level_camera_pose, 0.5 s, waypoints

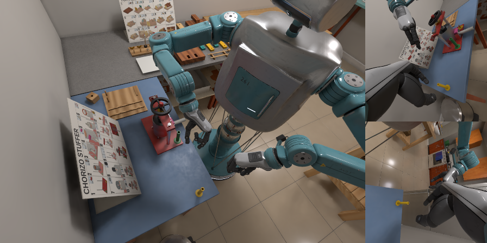R 99 565 282, -19 87 -45, 92 0 -39, 19, tips 15 23 125, 15 70 125, 6 44 74. L 257 599 191, -5 98 -18, 99 3 -15, 19, tips 15 -23 124, 16 -70 125, 6 -44 74. Base. Camera 840, 8 83 55, 99 -10 0
R525641320481587455592500461019t500500500i500500500m500500500 L564650298495598482599503485019t500500500i500500500m500500500 B500500500

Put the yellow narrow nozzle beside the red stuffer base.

R538666304482587454593500463018 L585638274500600494597501522018m499500500
